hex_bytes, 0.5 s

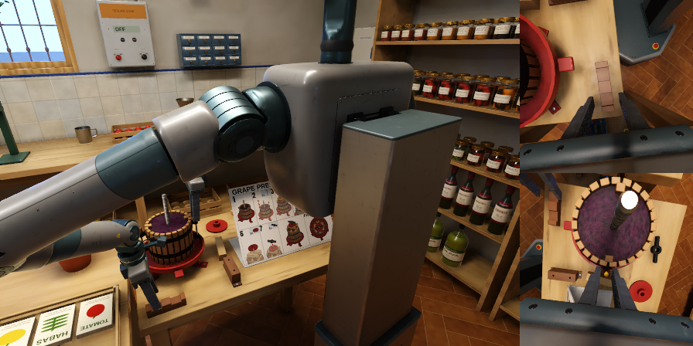R -245 580 924, -5 100 -2, -41 -1 91, 24. L -330 709 662, 15 98 8, 43 0 -90, 54. Base. Camera 1528, 0 40 91, 100 1 0

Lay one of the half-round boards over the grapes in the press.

58DA4460C80385F81CD0D800800800800800800948800800800
